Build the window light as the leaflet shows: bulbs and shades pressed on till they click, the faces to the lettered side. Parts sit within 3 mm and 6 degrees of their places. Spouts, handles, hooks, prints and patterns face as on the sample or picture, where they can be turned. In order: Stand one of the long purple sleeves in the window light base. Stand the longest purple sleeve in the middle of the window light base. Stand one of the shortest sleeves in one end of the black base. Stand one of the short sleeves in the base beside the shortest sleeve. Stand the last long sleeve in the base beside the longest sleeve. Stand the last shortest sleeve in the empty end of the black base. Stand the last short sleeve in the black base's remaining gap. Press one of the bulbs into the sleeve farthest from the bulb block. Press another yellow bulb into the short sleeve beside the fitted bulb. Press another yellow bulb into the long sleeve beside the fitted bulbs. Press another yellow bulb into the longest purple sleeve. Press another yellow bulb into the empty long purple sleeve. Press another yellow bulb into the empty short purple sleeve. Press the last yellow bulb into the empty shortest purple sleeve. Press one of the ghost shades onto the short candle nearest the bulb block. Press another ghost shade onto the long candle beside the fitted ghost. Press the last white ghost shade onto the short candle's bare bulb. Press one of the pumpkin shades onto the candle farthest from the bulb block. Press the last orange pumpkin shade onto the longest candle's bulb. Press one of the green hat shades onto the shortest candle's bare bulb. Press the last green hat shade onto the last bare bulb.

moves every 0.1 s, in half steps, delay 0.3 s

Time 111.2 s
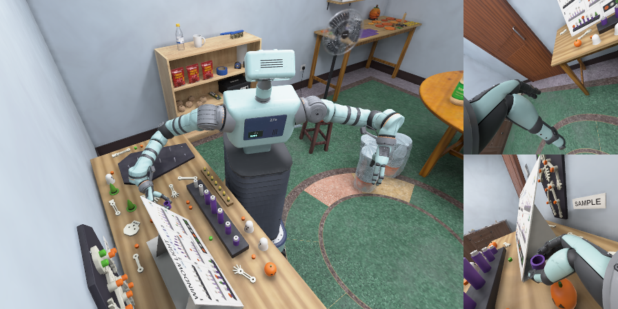C540 R430718431589544488487499401020t513522605i520554605m505556605e414689528 L632677429500600500526500597081t513510603i518411604m503410605e665669509

R555486582500484500500e543492558
R553488580500484502500e553500560
R548492575500486502500e556504551
R540498566500490500500e549494546
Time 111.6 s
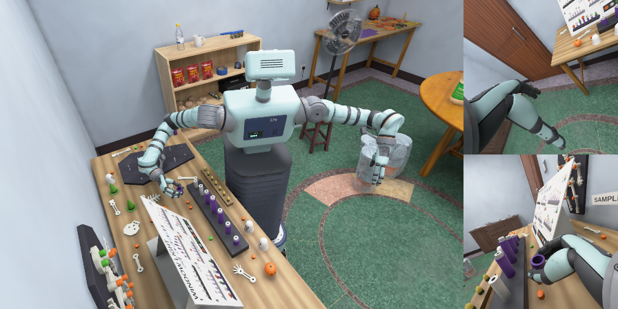C540 R442715449589546499500499400020t513522605i520554605m505556605e421685542 L632677429500600500526500597081t513510603i518411604m503410605e665669509

R530502554e541490537
R519504537502496500500t499501500e535502524
R507502519
R501500506
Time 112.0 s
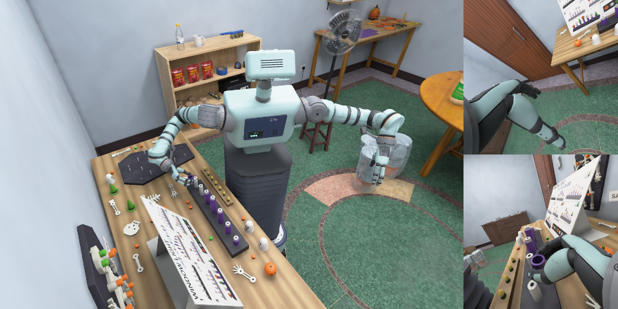C540 R451715464588547505506499400020t513522605i520554605m505556605e432684552 L633677429500600500526500597081t513510603i518411604m503410605e665669509

Ri500499500
Rm500498500
hold
Rt500502499
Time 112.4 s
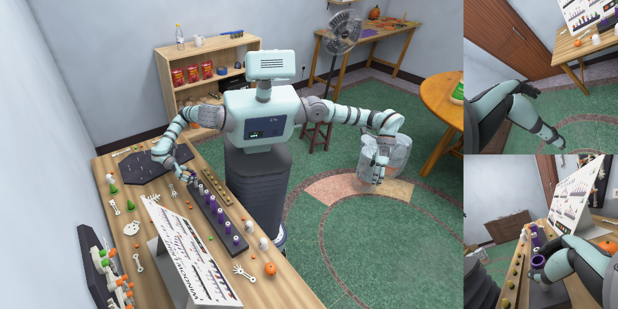C540 R452715466588547507508500400020t513522605i520554605m505556605e435684554 L633677429500600500526500597081t513510603i518411604m503410605e665669509

hold
R498500500
hold
Rt500501500
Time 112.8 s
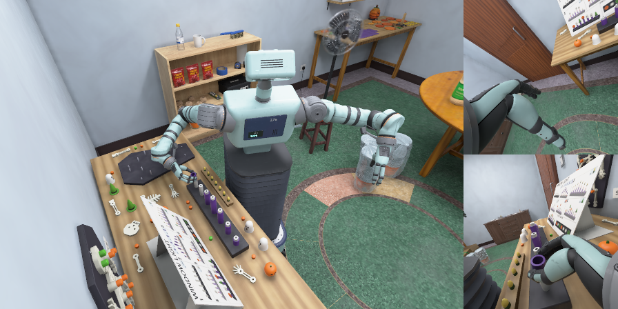C540 R452715466588547507508500400019t513523604i520553605m505556606e435684554 L633677429500600500526500597081t513510603i518411604m503410605e665669509

hold
hold
hold
hold
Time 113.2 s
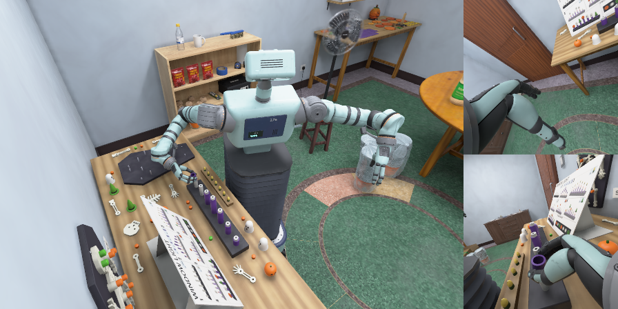C540 R452715466588547507508500400019t513522604i520553605m505556606e435684553 L633677429500600500526500597081t513510603i518411604m503410605e665669509

hold
R504498501495500509500
R508500501491500518500
R508502501491500520500
R506502501493500517500
R504504501494500509500
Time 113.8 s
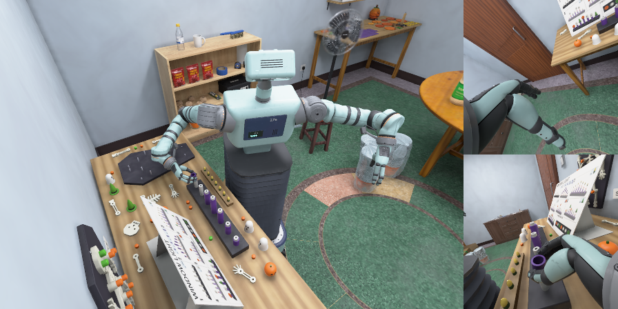C540 R452716466586551506508498400019t513522605i520553605m505556606e437685554 L632677429500600500526500597081t513510603i518411604m503410605e665669509

R502504500
R498506500500500500500
R498506500
R500506500
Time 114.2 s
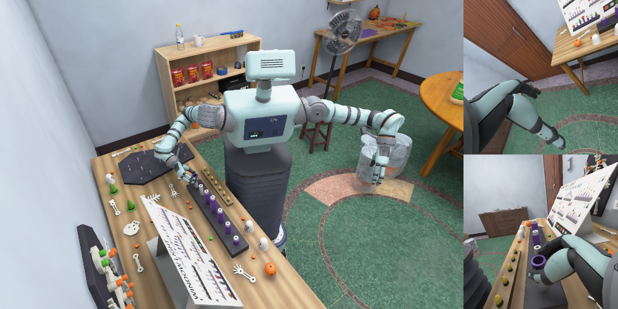C540 R454717466580560503508493401019t513522605i520553605m505556606e440686555 L633677429500600500526500597081t513510603i518411604m503410605e665669509

R500506502
hold
R498498500
hold
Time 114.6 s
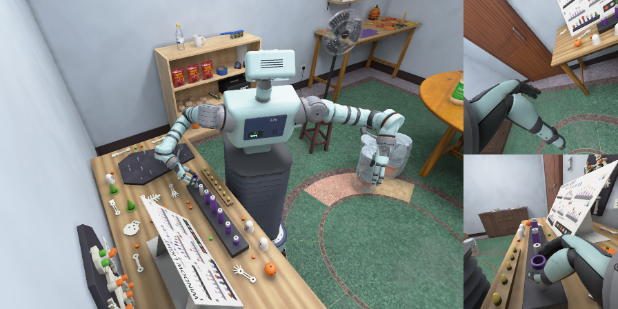C540 R453719466580560503508494401019t513522605i520553605m505556606e440687555 L633677429500600500526500597081t513510603i518411604m503410605e665669509

hold
R500506502
R500516502
R498522500
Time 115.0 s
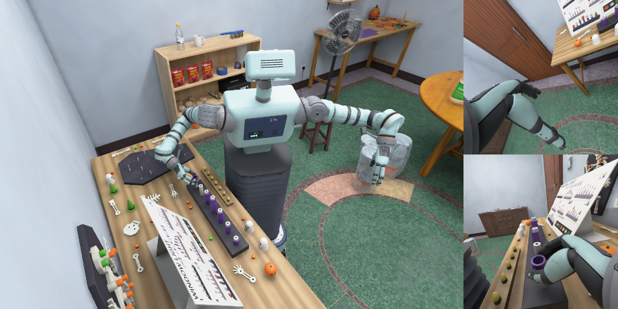C540 R453719466580560503508494401019t513522605i520553605m505556606e440687555 L633677429500600500526500597081t513510603i518411604m503410605e665669509

R498526500
R498524500
R500520500
R500514502
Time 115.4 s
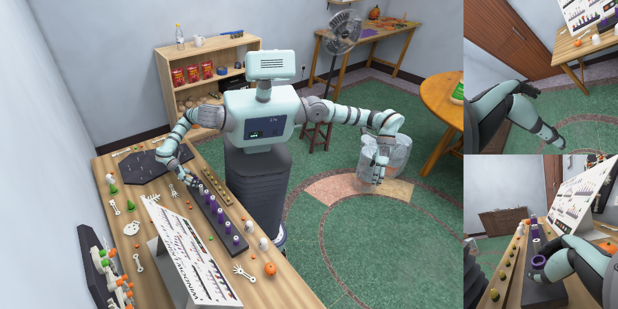C540 R453724466580559503508494401019t513522605i520553605m505556606e441689554 L633677429500600500526500597081t513510603i518411604m503410605e665669509

R498508502
hold
hold
hold
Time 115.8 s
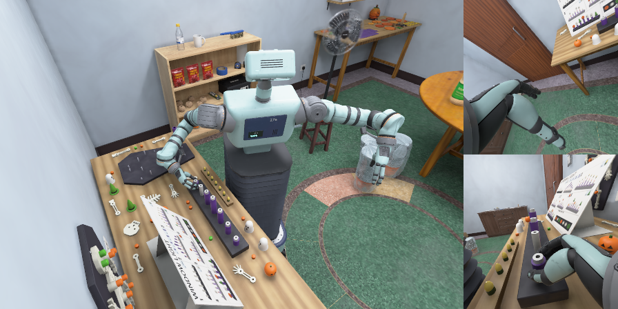C540 R453728466580559503508494401019t513522605i520553605m505555606e442691553 L633677429500600500526500597081t513510603i518411604m503410605e665669509

Rt500501500m500499500
Rt500499500m500499500
R500496500i500501500m500501500
Rt500498500i500502500m500502500
R498494502t500498500i500503500m500503500
Rt500496500i500505500m500505500
Rt500492500i500510501m500509500
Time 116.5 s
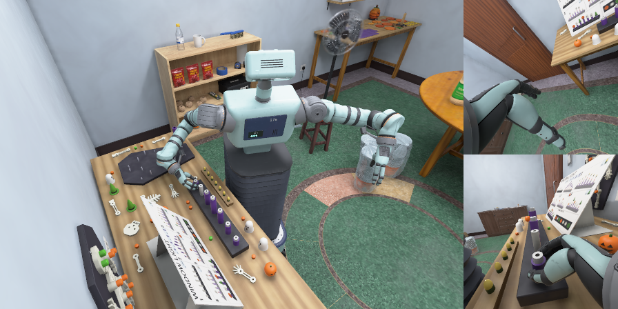C540 R453728466580560503508494401021t513521605i520554605m505556606e442691553 L633677429500600500526500597081t513510603i518411604m503410605e665669509

R498494500
R496482501501500506500
R490468502503502516500i500503500
R472458505502502524500e488468512
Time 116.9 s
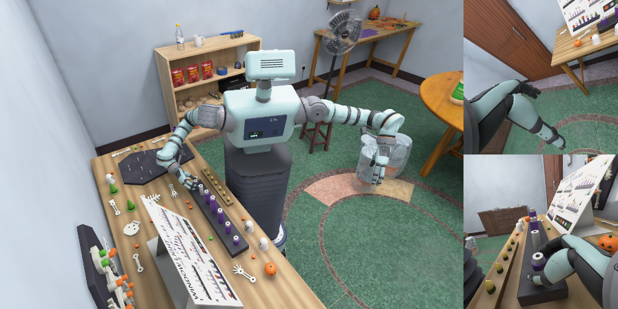C540 R453728466580560503508494401033t513516605i520561605m505563606e442691553 L633677429500600500526500597081t513510603i518411604m503410605e665669509

R451452509501500530500e480460512
R433456510502500534500e480472503
R421466510500502536500e489490498
R415474513498502537500e497506492
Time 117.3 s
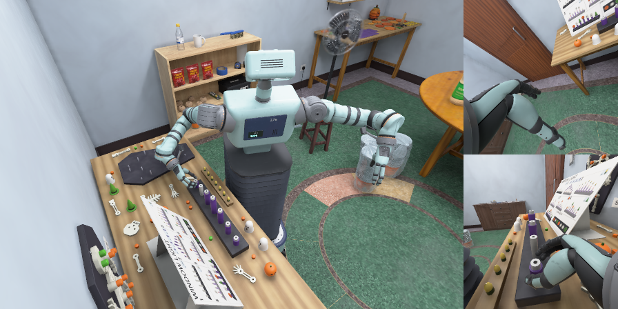C540 R449721467571570503508497400040t513513605i520565606m505566606e438683556 L633677429500600500526500597081t513510603i518411604m503410605e665669509

R409480514498500537500e493504495
R405486515498500537500e487498494
R405490515498500537500e487496496
R405494513496500537500e488502492
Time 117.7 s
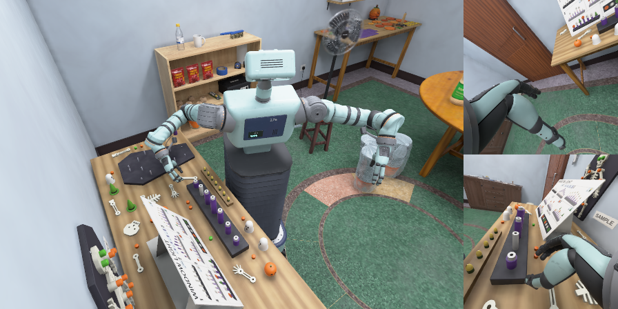C540 R430714469549587503508499400040t513513605i520566606m505566606e436683555 L633677429500600500526500597081t513510603i518411604m503410605e665669509

R405496513496500537500e490508490
R413498513498500535500e492512487
R425500513499500531500
R443500510498500525500
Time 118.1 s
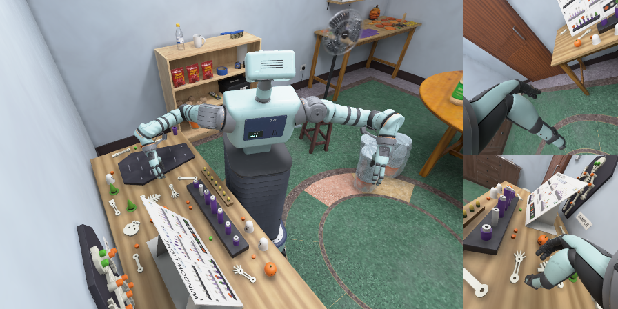C540 R409713472523597501508499400040t513513605i520566606m505566606e433683553 L633677429500600500526500597081t513510603i518411604m503410605e665669509

R458500505499500516500
R478500504499500508500
hold
hold
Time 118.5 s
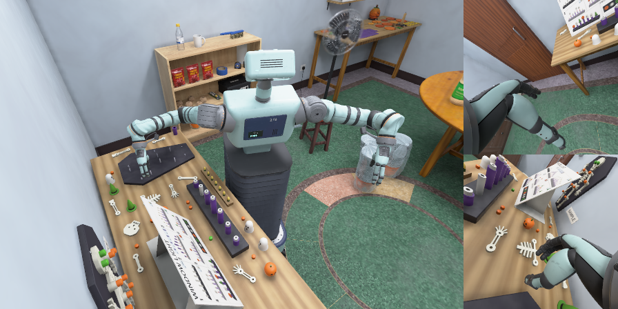C540 R393713474503600500508499400040t513513605i520566606m505566606e432685551 L632677429500600500526500597081t513510603i518411604m503410605e665669509

hold
R500494500e499490504 L500492502e503484508
R498484500e493458516 L498480502e506444523
R498470502e486430525 L499466504e506412532
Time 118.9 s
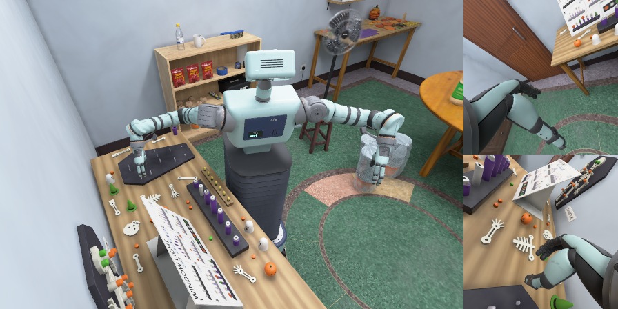C540 R391713474500600500508500400040t513513605i520566606m505566606e432685551 L633677429500600500526500597081t513510603i518411604m503410605e665669509

R499458504498500500500e484418525 L499454506498500500500e501398530
R499448504e484414523 L499446504e501398526
R500448502e483422517 L500446500e497406519
R500454500e486432513 L500454498e496418513
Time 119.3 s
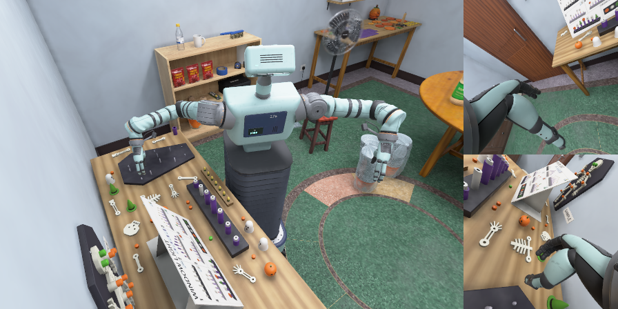C540 R391707474500600499508499400040t513513605i520566606m505566606e429672555 L632670429500600500526500597081t513510603i518411604m503410605e666652515

R500454498e486436511 L500456498e496422511
R500454498e486438511 L500456500e496426511
R500458500e487444508 L500458500e497434507
R500458500e489442508 L500458500e497436505
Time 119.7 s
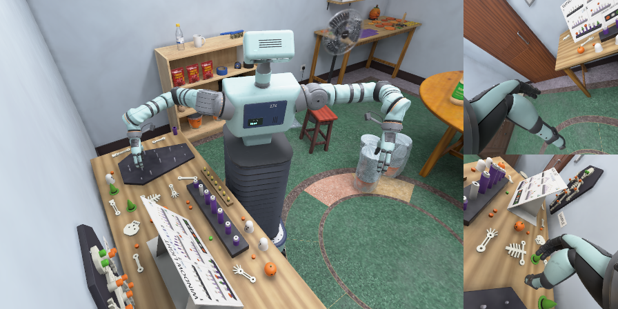C540 R391696474500600499508499400040t513513605i520566606m505566606e425655559 L632659429500600500526501597081t513510603i518411604m503410605e665632518

R500454500e487436508 L502456498e497434505
R500458500e489444506 L502460498e496440503
R500470500502500500500e492462503 L500472498e498452500
R500484498 L500486498502500500500e498466498
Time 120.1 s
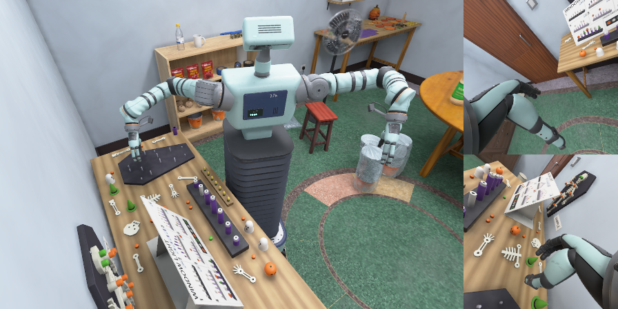C540 R391687474500600499508499400040t513513605i520566606m505566606e423642560 L632650429500600499526501596081t513510603i518411604m503410605e664617520

hold
L500500498
hold
hold
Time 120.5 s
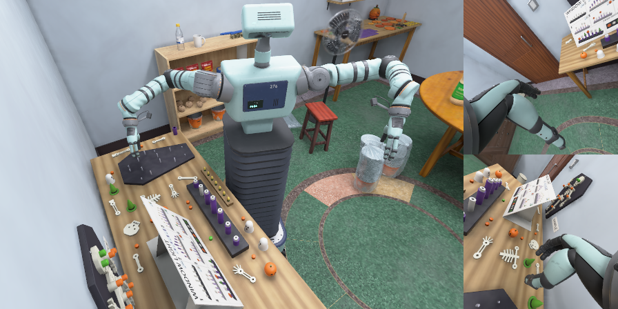C540 R391683474501600500508500400040t513513605i520566606m505566606e421637560 L632647429500600501526499597081t513510603i518411604m503410605e664610519

hold
B499502495
B496507482
B492514465
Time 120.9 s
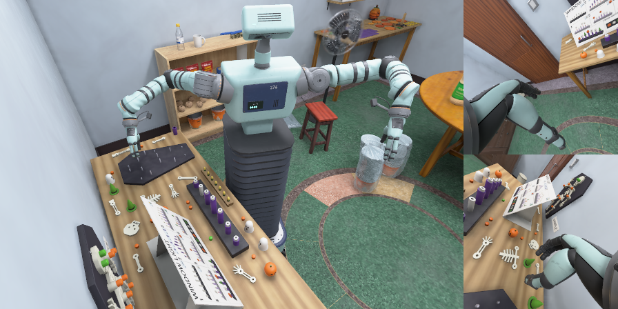C540 R391683474501600500508500400040t513513605i520566606m505566606e421637561 L632647429500600500526500597081t513510603i518411604m503410605e664610520

B489521450
B487525440
B486526436
B487525438
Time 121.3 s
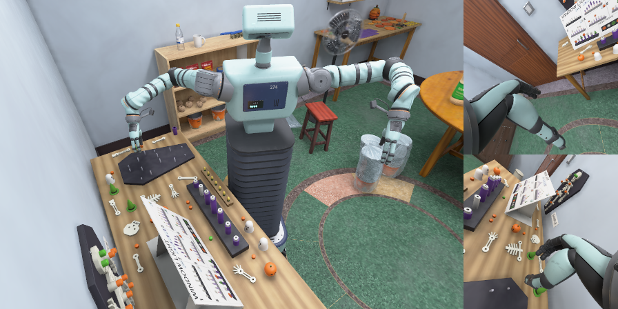C540 R392684491501600500499500400040t513513605i520566606m505566606e431637575 L627646423501600501536499593081t513510603i518411604m503410605e668610510

B489522446
B491517458
B494511473
B498504488
